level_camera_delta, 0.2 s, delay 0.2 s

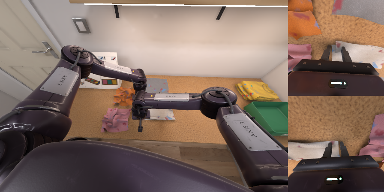R -16 651 277, 2 97 23, -100 3 -7, 26. L -19 651 360, 5 97 -22, 100 -4 7, 36. Base. Camera 666, 0 81 59, 100 0 0

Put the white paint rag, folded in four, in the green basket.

R502502500500500500495 L502503499500500500491 B500500500
